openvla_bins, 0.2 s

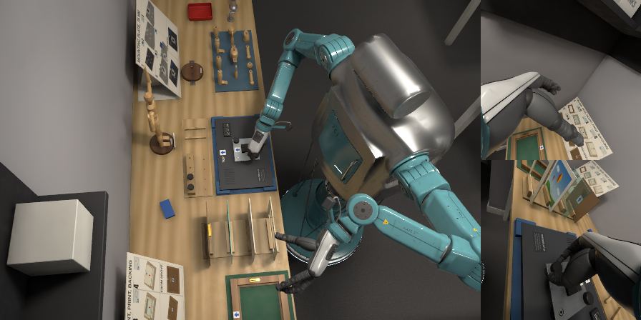R 65 -23 1728, -2 44 90, -60 72 -36, 15, tips 17 26 124, 15 67 125, 6 45 69. L 94 236 982, -88 17 44, -1 -94 34, 96, tips 15 12 123, 21 -106 124, 4 -106 125. Base. Camera 1591, 3 -44 -90

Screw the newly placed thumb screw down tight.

128 128 128 128 128 128 36 119 131 128 137 125 128 128 128 128 128 128 128 128 128 128 255 128 128 128 128 128 128 128 128 128 128 128 128
